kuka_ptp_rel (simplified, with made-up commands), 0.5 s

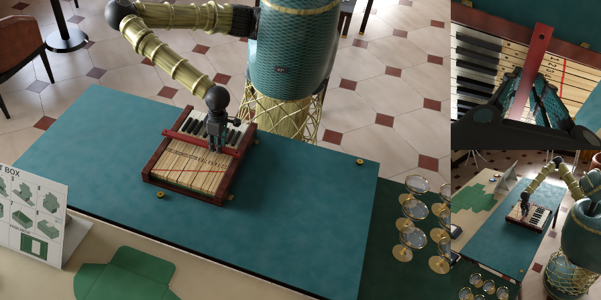R joints 116 47 61 124 -81 -72 166, 601 -157 910, 0 0 -100, 100 -8 0, 25. Torso joints 587. Base. Camera 1642 158 2050, -66 -18 -73, -28 96 2

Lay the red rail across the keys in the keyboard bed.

PTP_REL {A1 -0.44, A2 -0.22, A3 -0.60, A4 0.00, A5 -0.72, A6 0.72, A7 0.25}
GRIP(0.0)
